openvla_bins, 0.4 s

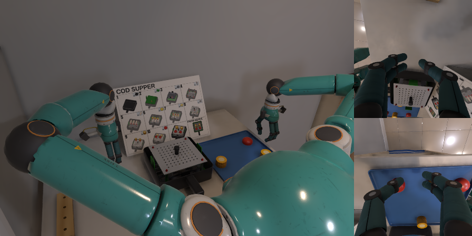R 396 77 1121, -1 86 52, 42 47 -77, 38, tips 0 -28 145, 12 27 147, -12 27 146. L -219 134 836, 0 86 51, -49 -45 75, 24, tips 0 20 145, 12 -20 147, -12 -20 146. Base. Camera 712, 0 -86 -52

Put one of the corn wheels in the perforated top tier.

128 128 128 128 128 128 79 128 128 128 128 128 128 128 128 128 129 128 128 128 128 128 48 128 128 128 128 128 128 128 128 128 85 165 127
